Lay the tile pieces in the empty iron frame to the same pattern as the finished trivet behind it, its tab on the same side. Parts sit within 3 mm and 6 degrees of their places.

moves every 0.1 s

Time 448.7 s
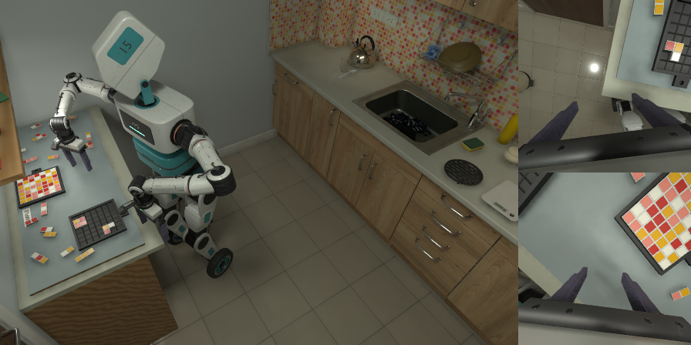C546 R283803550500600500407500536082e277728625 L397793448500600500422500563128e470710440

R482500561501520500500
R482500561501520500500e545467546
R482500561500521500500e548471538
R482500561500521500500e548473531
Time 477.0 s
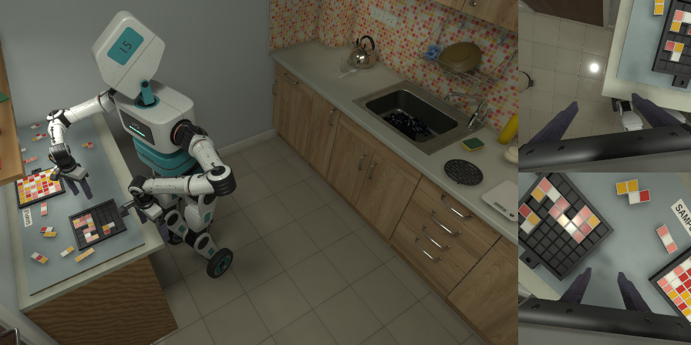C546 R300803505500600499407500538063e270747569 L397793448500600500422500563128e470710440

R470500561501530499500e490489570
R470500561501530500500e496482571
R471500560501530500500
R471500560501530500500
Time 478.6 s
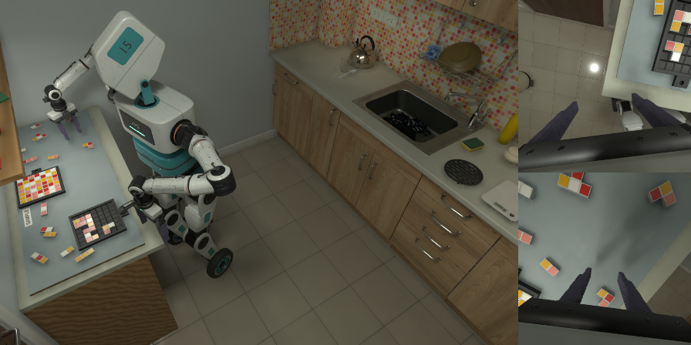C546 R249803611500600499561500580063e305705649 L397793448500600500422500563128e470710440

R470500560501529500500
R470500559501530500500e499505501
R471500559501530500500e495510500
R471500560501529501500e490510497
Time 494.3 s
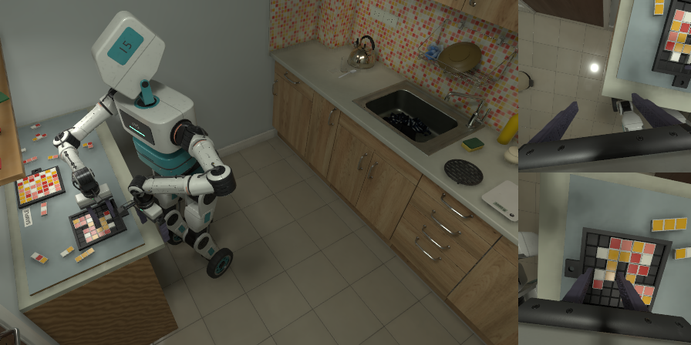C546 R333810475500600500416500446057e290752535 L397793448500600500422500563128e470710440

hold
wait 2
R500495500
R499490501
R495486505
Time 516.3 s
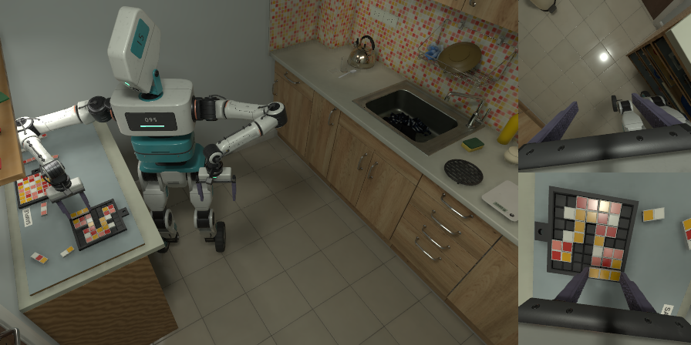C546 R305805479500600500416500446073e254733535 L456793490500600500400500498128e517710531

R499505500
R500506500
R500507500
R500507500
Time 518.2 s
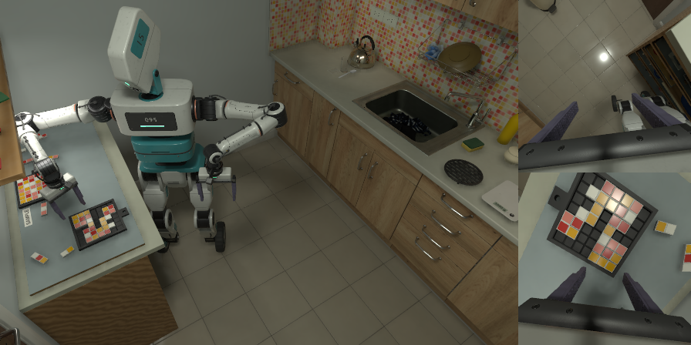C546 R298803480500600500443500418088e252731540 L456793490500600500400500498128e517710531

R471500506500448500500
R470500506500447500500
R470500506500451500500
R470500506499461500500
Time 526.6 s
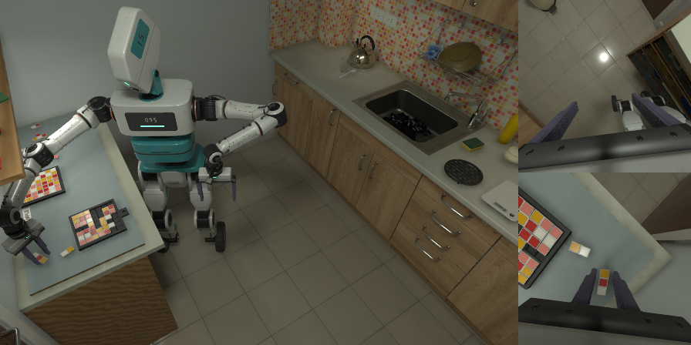C546 R288806424501600500458501409038e281738498 L456793490500600500400500498128e517710531

R500502499
hold
hold
hold
R499506500500501500500
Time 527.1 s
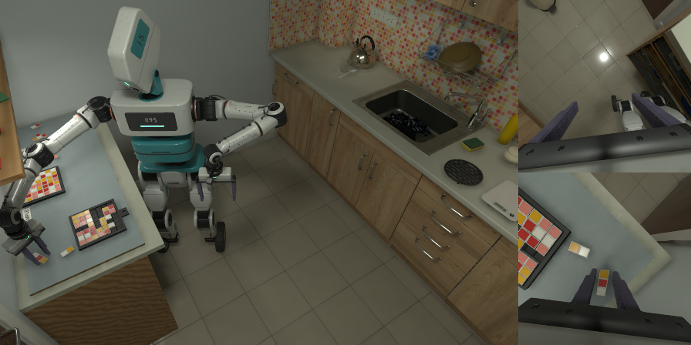C546 R288807423500600500458500409038e281738498 L456793490500600500400500498128e517710531

R498511500
R499512501
R500510501
R500506500
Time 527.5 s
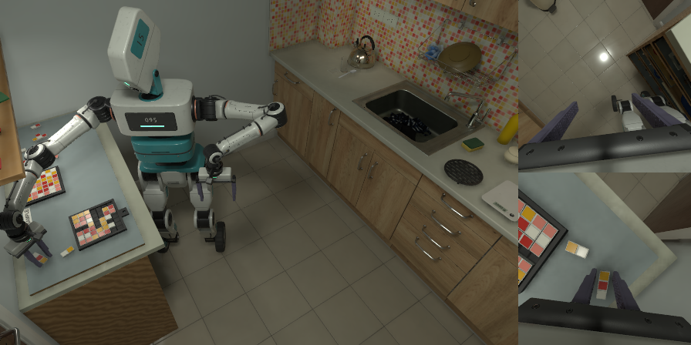C546 R288811424500600500457500410038e282740498 L456793490500600500400500498128e517710531

hold
hold
R500500500500500500476
hold
hold
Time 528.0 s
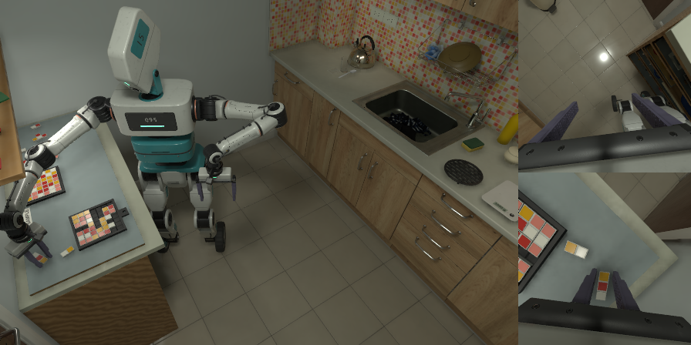C546 R288812423500600500457500410028e282740498 L456793490500600500400500498128e517710531

hold
hold
hold
R500492500
R500484501500501500500
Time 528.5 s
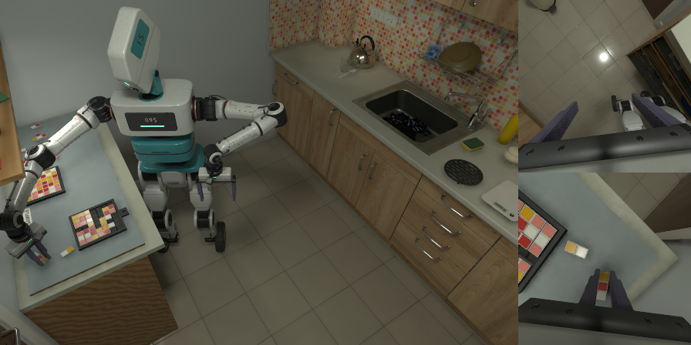C546 R288811423500600500457500410023e282740498 L456793490500600500400500498128e517710531

R503478506500506500500
R507478514500513500500e484491511
R512483526500524500500e477495518
R517491537501534499500e474500524
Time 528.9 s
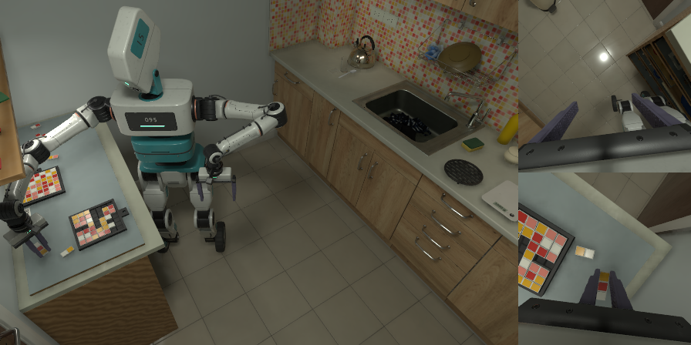C546 R291802430500600499440499420023e275737503 L456793490500600500400500498128e517710531

R521497545501542499500
R524499549501546499500
R525500550501547499500
R524501550501547499500
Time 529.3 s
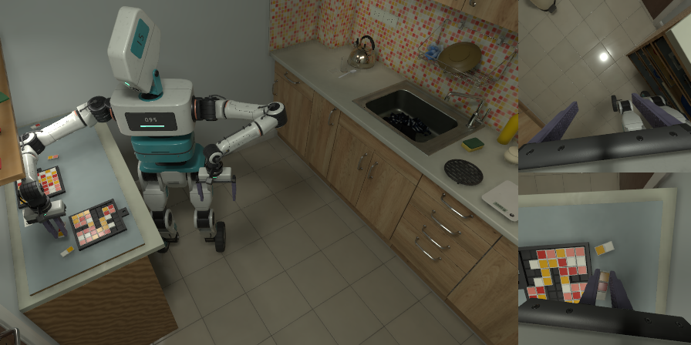C546 R301801450499600499403499474023e264738516 L456793490500600500400500498128e517710531

R524501550501547499500
R524500550501547499500e488497520
R524500549501547499500e490495517
R524501548501546499500
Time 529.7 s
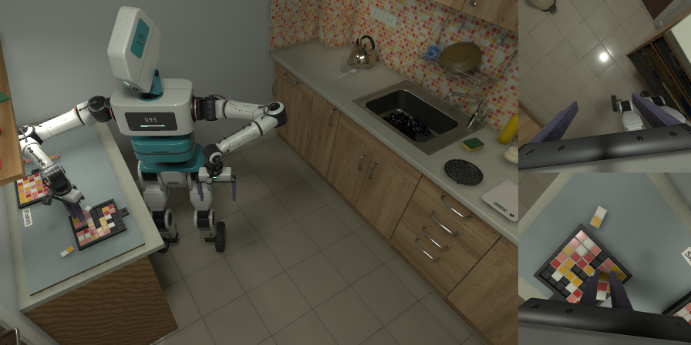C546 R311801471499600499410500543023e259737526 L456793490500600500400500498128e517710531

R522502544501541499500
R518504537501535499500
R512506525501524499500
R507508513501513499500
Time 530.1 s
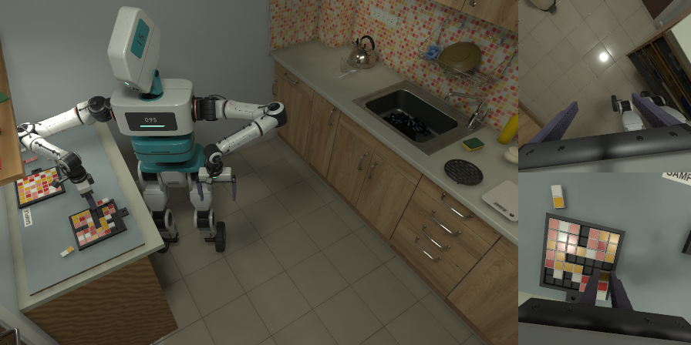C546 R319803487499600499442500582023e257738530 L456793490500600500400500498128e517710531

R503507505501506499500
R501505501
hold
hold
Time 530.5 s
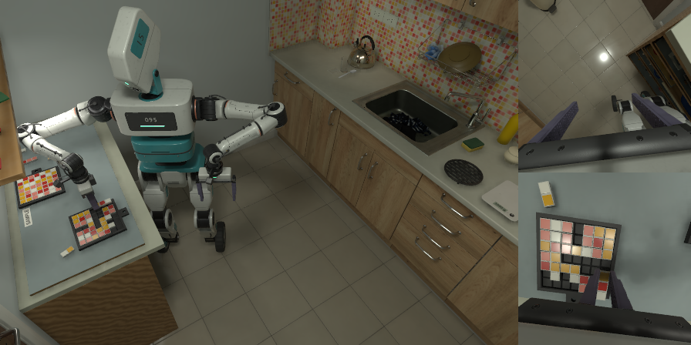C546 R319805488500600500447500585023e257738530 L456793490500600500400500498128e517710531

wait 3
R500503500500499500500
R500506500
R500508500500499500500
R500508500
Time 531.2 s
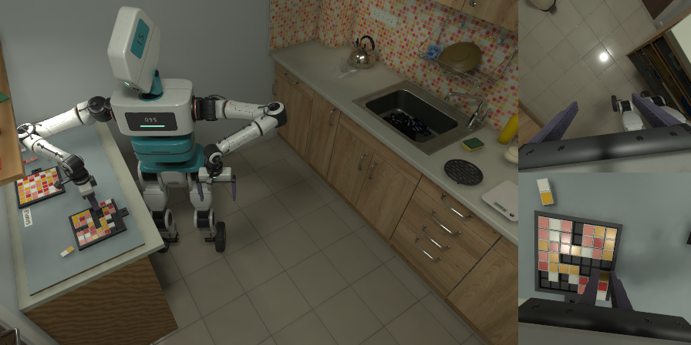C546 R319807488500600500446500584023e257739530 L456793490500600500400500498128e517710531

R500507500
R500506500500500500510
R500503500500500500509
hold
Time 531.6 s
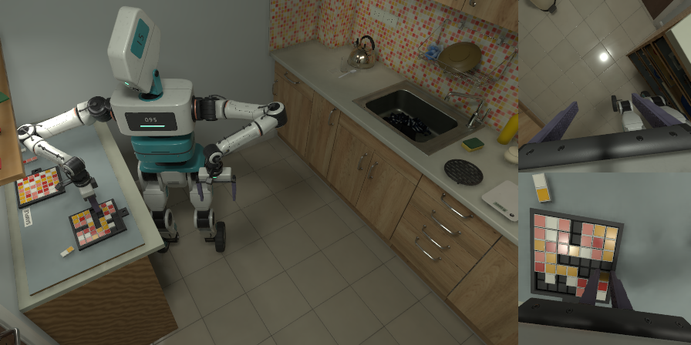C546 R319810488500600500445500584023e257740530 L456793490500600500400500498128e517710531

hold
hold
hold
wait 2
R500496500
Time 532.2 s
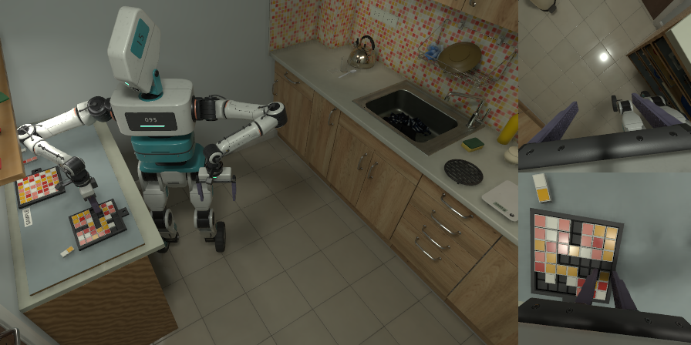C546 R319809488500600500445500584032e257740530 L456793490500600500400500498128e517710531

R500491498
R498487491500499500500
R496486482500497500506
R491490466500495500500
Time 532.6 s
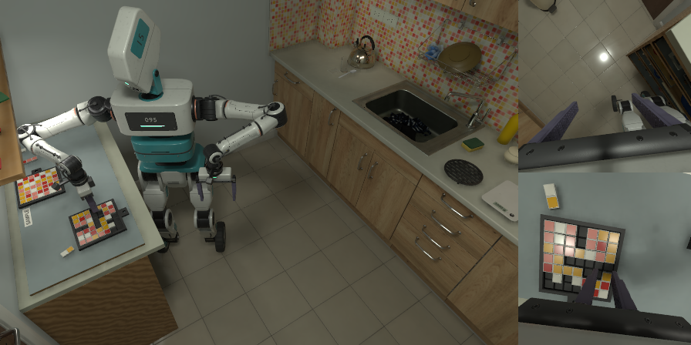C546 R318804484500600500444500583032e257739529 L456793490500600500400500498128e517710531

R488495451500493500500
R485498441500492500500
R484500436500491500500e519502470
R483500435499490501500e522500468
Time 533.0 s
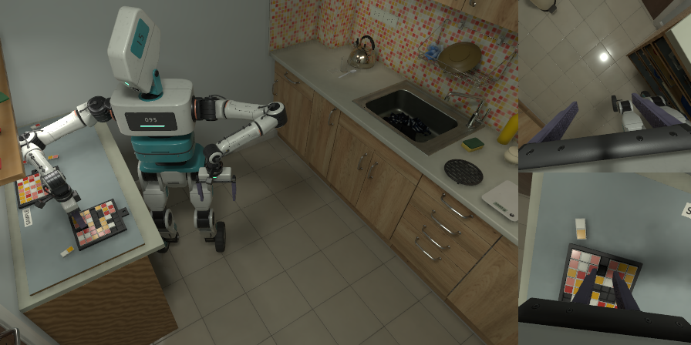C546 R313803464501600501436500577038e264740518 L456793490500600500400500498128e517710531

R483500436499490501500e525500468
R485502442499492501500e527500469
R487504450498493501500e526499473
R491506466498495501500e518500484
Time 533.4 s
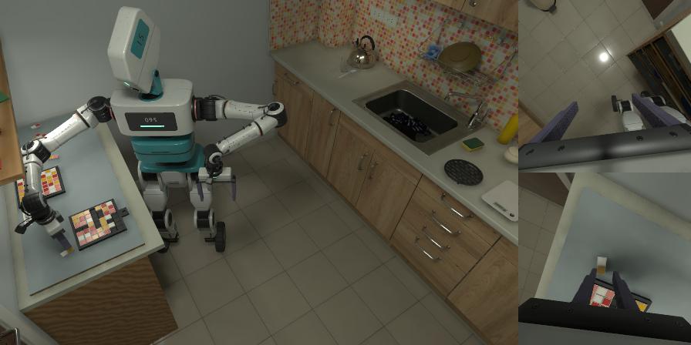C546 R305804435500600501425500567038e275740504 L456793490500600500400500498128e517710531

R495508482
R497507492499499501500
R499505498
R500503500499500500500
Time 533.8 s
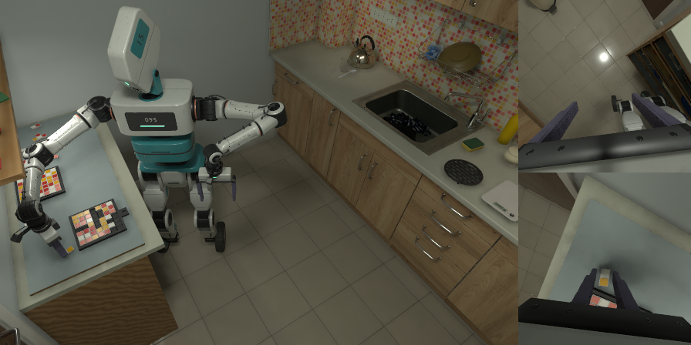C546 R304806431500600501424499565038e279741501 L456793490500600500400500498128e517710531

hold
hold
hold
R499506501
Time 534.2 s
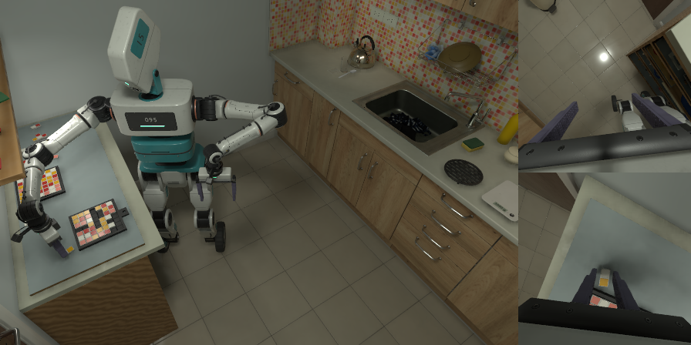C546 R304807431500600500424500565038e278741501 L456793490500600500400500498128e517710531

R498511501
R498512501
R499510500
R500506500
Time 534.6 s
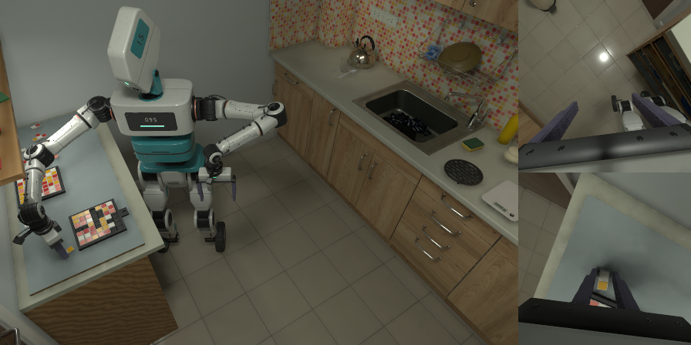C546 R303811431500600500424500565038e278743502 L456793490500600500400500498128e517710531

hold
hold
R500500500500500500476
hold
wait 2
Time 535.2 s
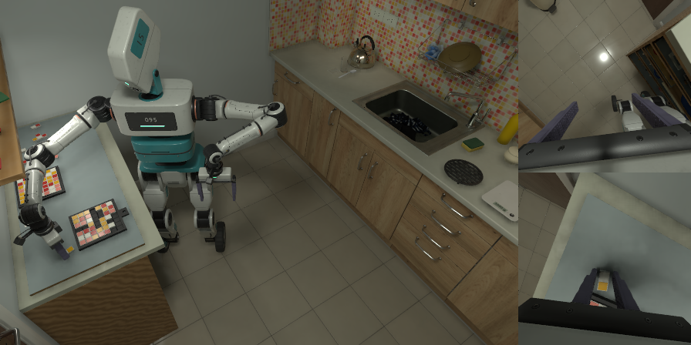C546 R304812431500600500424500565037e278743502 L456793490500600500400500498128e517710531

hold
hold
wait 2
R500492500
R501484501500499500500
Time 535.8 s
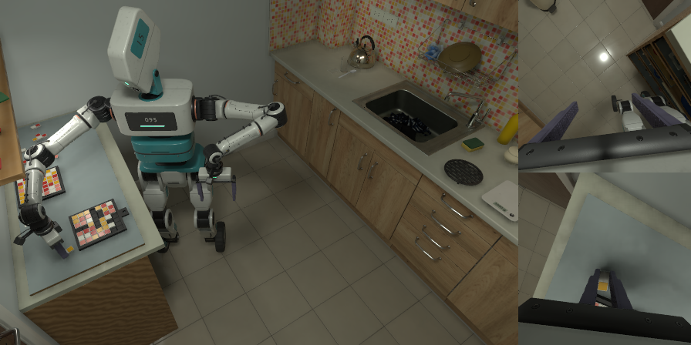C546 R304811431500600500424500565023e278743502 L456793490500600500400500498128e517710531

R503478503500494500500
R507477505500487500500
R514483510500476500500
R521491514501465500500
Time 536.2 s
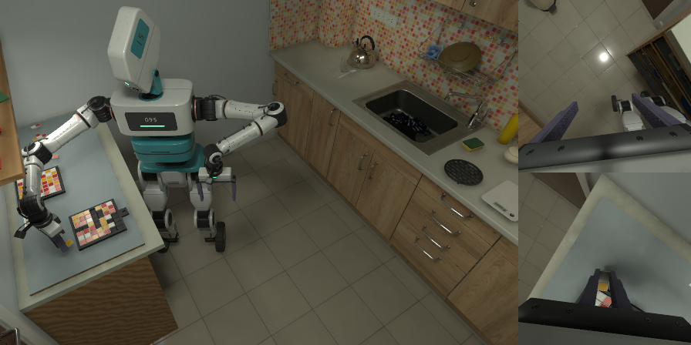C546 R307802433500600499412500548023e277740503 L456793490500600500400500498128e517710531

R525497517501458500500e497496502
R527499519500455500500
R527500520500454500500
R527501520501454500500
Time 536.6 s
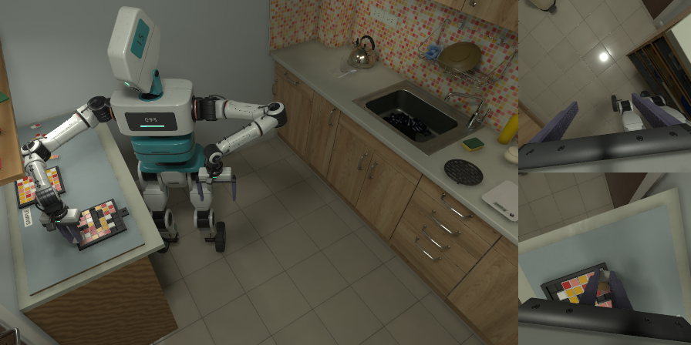C546 R318801441500600499401499483023e276739503 L456793490500600500400500498128e517710531

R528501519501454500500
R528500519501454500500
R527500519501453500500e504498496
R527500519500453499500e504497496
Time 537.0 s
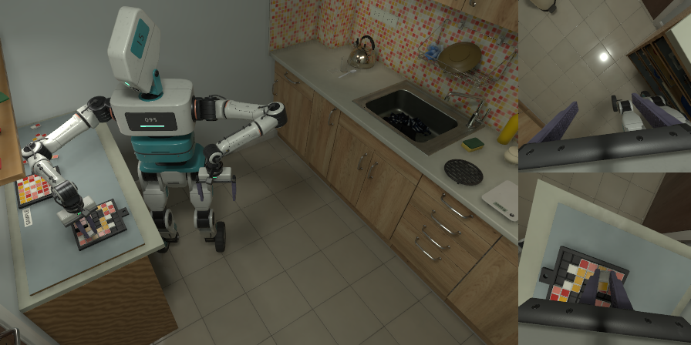C546 R330801450499600500436500423024e277739502 L456793490500600500400500498128e517710531

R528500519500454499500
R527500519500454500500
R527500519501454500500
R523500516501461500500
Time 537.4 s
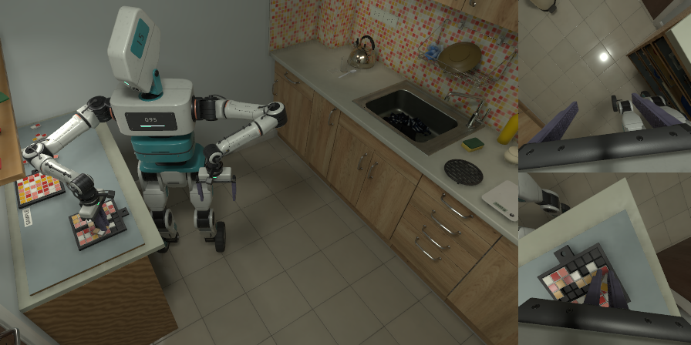C546 R343801458500600500501500400014e280740500 L456793490500600500400500498128e517710531

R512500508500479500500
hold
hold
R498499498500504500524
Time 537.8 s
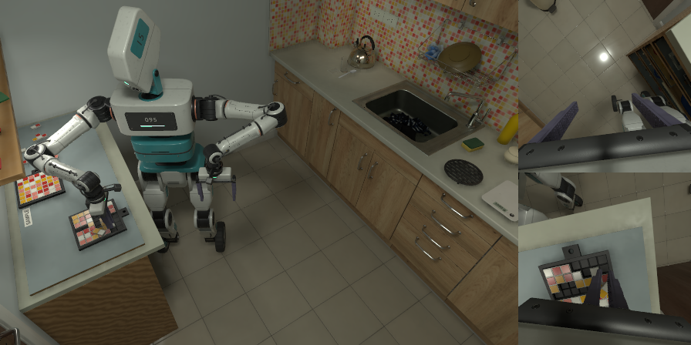C546 R346801460500600500520500402014e281740499 L456793490500600500400500498128e517710531

R495497496500510500500
R489496492500519500500
R485497488500526500500
R485499488500526500500
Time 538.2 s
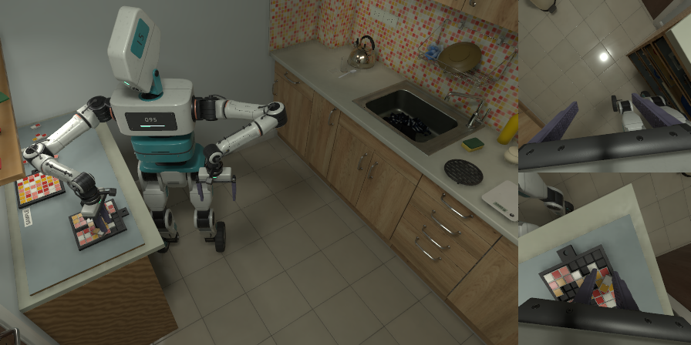C546 R341800457500600500494500400038e280740500 L456793490500600500400500498128e517710531

R487502490500523500500
R492505494500515500500
R496506497500507500500
R499505499
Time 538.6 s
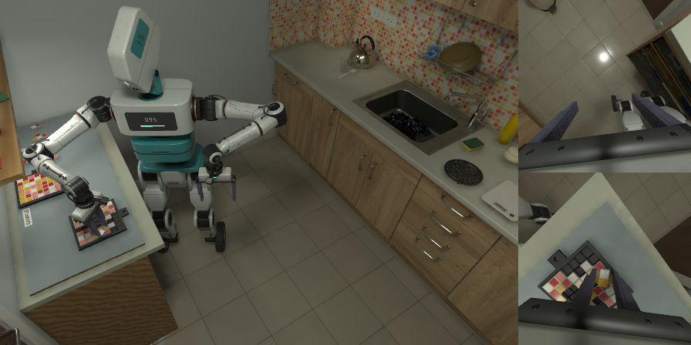C546 R338802454500600500470500405038e279740501 L456793490500600500400500498128e517710531

R500504500
hold
hold
hold
R499504500
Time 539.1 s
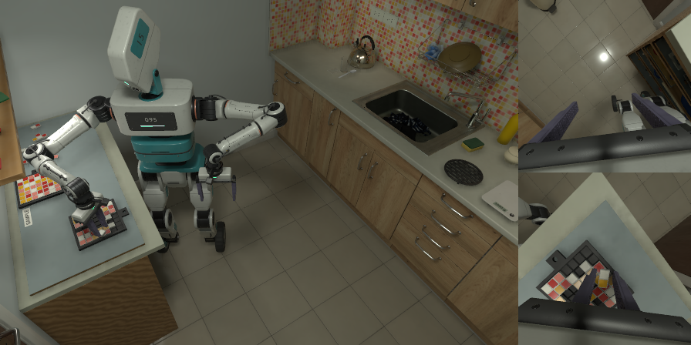C546 R338803454500600500470500405038e279741501 L456793490500600500400500498128e517710531

R499508500
R499510500
R499508500
R500505500
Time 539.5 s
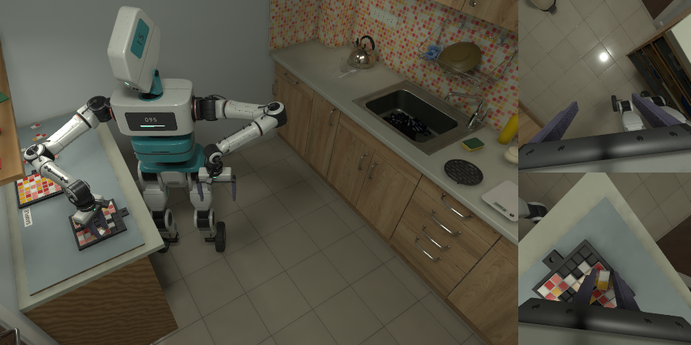C546 R337806454500600500470500405038e279742501 L456793490500600500400500498128e517710531

hold
hold
R500500500500500500476
hold
hold
